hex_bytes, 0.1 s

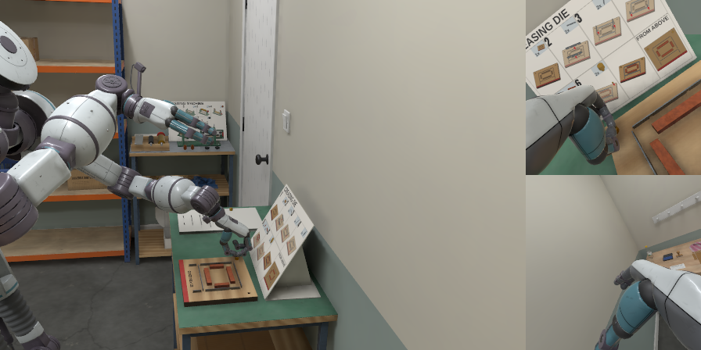R -150 293 1324, 84 43 32, 37 -2 -93, 119, tips 21 -14 152, 30 130 154, 6 130 155. L -69 881 1782, 1 100 0, -99 1 -14, 0, tips 24 -49 133, 28 -65 134, 9 -54 92. Base. Camera 1729, 1 30 95, 100 -3 0

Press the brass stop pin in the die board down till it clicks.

8008008008008008000008008008008008008008008008007FE803815800800800FFF8077BF7E080D8407DE8008077E5800800800
